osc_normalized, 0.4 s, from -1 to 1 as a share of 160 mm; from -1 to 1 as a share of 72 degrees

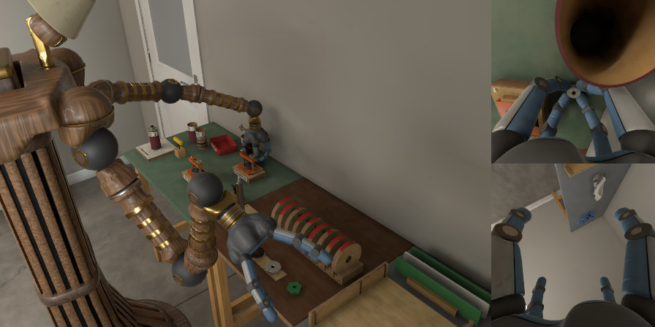R 370 -834 430, 37 -73 -57, 39 -44 81, 195, tips 0 -110 179, 109 0 179, 0 109 179, -109 0 179. L 874 312 20, 0 0 -100, 51 86 0, 23, tips 0 23 178, 20 0 178, 0 -20 179, -22 0 178. Base. Camera 14 -1404 1131, 36 78 -51, 89 -46 -7

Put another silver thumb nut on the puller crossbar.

[0.000, 0.000, 0.000, 0.000, 0.000, 0.000, -1.00, 0.000, 0.000, 0.000, 0.000, 0.000, 0.000, 0.000, 0.000, 0.000, 0.000, 0.000, 0.000, 0.003, -0.003, 0.197, 0.000, 0.000, 0.000, 0.91, 0.000, 0.000, 0.000, 0.000, 0.000, 0.006, 0.000, 0.000, 0.000, 0.000, 0.000, 0.000, 0.000, 0.000, 0.000]
